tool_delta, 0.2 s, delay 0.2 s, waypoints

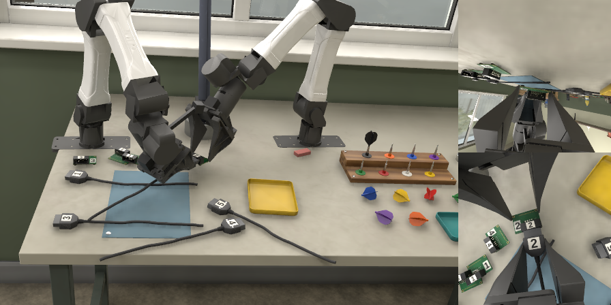R -51 648 1110, 35 86 38, 75 -1 -66, 36. L -13 658 1169, -47 61 -64, 80 -2 -60, 54. Camera 1500, 4 49 87, 100 -8 0

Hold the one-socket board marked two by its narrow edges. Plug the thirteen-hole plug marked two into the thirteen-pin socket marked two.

R504504500502493493490 L496502501500507499490
